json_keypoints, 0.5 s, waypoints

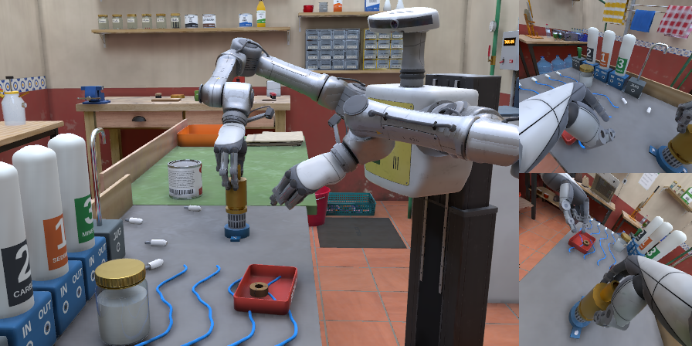R 556 -11 142, -2 5 -100, 58 81 3, 49, tips 13 18 134, 27 84 136, 7 83 136, -11 47 60. L 517 203 151, 31 -62 -72, -89 -45 0, 7, tips 16 -34 134, 17 -68 135, 7 -47 80, -11 -43 72. Base. Camera 900 1162 457, -32 -92 -23, -94 33 -1
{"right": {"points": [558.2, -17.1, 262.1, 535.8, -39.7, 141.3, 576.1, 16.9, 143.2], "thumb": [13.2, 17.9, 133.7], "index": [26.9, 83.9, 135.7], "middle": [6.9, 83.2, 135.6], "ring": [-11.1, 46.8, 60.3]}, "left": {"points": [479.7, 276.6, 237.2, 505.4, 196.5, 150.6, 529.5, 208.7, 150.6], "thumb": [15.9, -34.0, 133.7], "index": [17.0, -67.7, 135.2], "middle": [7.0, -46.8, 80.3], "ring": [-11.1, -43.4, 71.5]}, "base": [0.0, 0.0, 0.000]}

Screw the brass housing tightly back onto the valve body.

{"right": {"points": [554.8, -11.9, 255.4, 539.7, -32.5, 135.2, 570.3, 10.5, 135.5], "thumb": [15.7, 46.3, 127.3], "index": [24.4, 69.6, 133.1], "middle": [6.3, 69.5, 131.3], "ring": [-11.1, 43.8, 68.8]}, "left": {"points": [479.6, 276.6, 237.4, 505.3, 196.5, 150.8, 529.3, 208.7, 150.9], "thumb": [16.0, -33.8, 133.8], "index": [16.9, -67.1, 135.1], "middle": [7.0, -46.8, 80.4], "ring": [-11.1, -43.4, 71.6]}}
